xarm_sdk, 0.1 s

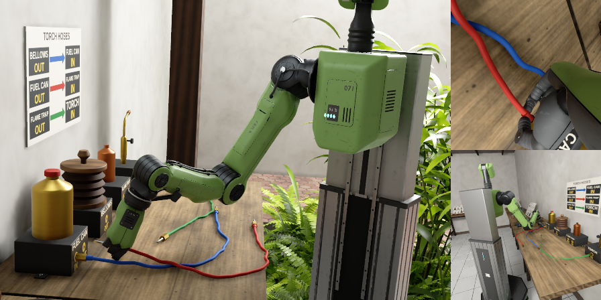R 516 -363 31, -17 -68 -71, 73 39 -55, 1, tips 17 32 108, 19 52 109, 7 45 63, -10 43 56. Base. Camera 1368 601 558, -78 -59 -21, -61 79 6
arm.set_servo_cartesian([516.3, -363.2, 30.7, -142.1, 25.6, 136.9])
arm.set_gripper_position(11)
arm.move_thumb(17.2, 32.2, 108.1)
arm.move_index(19.0, 52.1, 108.9)
arm.move_middle(6.5, 44.7, 62.6)
arm.move_ring(-10.0, 43.0, 55.7)
base.move(0.0, 0.0, 0.0)

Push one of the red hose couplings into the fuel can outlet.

arm.set_servo_cartesian([524.1, -365.8, 26.3, -139.7, 23.8, 141.4])
arm.set_gripper_position(0)
arm.move_thumb(18.6, 44.1, 100.1)
arm.move_index(22.4, 36.3, 98.4)
arm.move_middle(6.5, 44.8, 62.9)
arm.move_ring(-10.0, 43.1, 55.3)
base.move(0.2, 0.0, 0.0)
